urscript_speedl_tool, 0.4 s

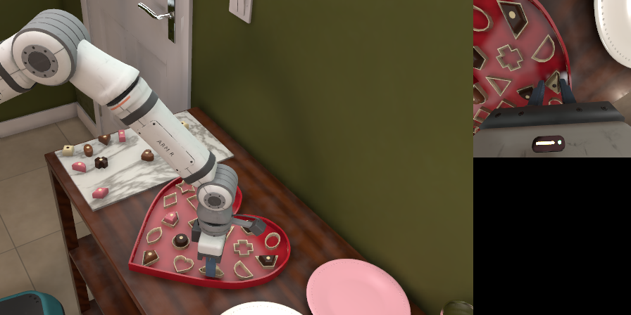R 13 848 680, 0 100 -1, -16 0 -99, 31. Base. Camera 1657, 5 63 78, 100 -8 0

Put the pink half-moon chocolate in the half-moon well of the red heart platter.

speedl(in_tool([-0.010, -0.005, -0.054, 0.01, 0.01, 0.01]), a=5)
rq_move(184)
set_base([0.000, 0.000, 0.000])
